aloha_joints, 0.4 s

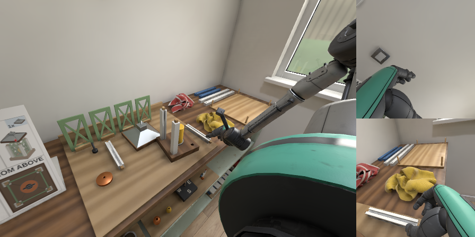R joints 1 126 -53 128 0 -48 -153, 358 -560 72, 69 -1 -72, -1 -100 0, 19, tips 15 23 124, 15 71 125, 6 43 74, -10 40 66, -22 39 59. L joints 34 46 26 113 96 -65 68, 464 296 500, 22 -97 2, -97 -22 -8, 96, tips 15 12 123, 21 -106 124, 4 -106 125, -13 -107 122, -28 -104 102. Torso joints 266. Base. Head -44 30. Camera 110 -62 499, 57 -60 -56, -69 -72 7
[0.600, 0.811, 0.452, 1.977, 1.681, -1.143, 1.194, 1.00, 0.015, 0.012, 0.123, 0.021, -0.106, 0.124, 0.004, -0.106, 0.125, -0.013, -0.107, 0.122, -0.028, -0.104, 0.102, 0.022, 2.207, -0.920, 2.241, 0.007, -0.844, -2.678, 0.19, 0.015, 0.023, 0.124, 0.015, 0.071, 0.125, 0.006, 0.043, 0.074, -0.010, 0.040, 0.066, -0.022, 0.039, 0.059, 0.266, 0.000, 0.000, 0.000, -0.764, 0.518]

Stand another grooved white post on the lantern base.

[0.600, 0.811, 0.451, 1.977, 1.681, -1.143, 1.194, 1.00, 0.015, 0.012, 0.123, 0.021, -0.106, 0.124, 0.004, -0.106, 0.125, -0.013, -0.107, 0.122, -0.028, -0.104, 0.102, 0.020, 2.204, -0.915, 2.234, 0.010, -0.840, -2.681, 0.20, 0.015, 0.023, 0.124, 0.015, 0.070, 0.125, 0.006, 0.043, 0.074, -0.010, 0.040, 0.066, -0.021, 0.039, 0.060, 0.266, 0.000, 0.000, 0.000, -0.762, 0.519]
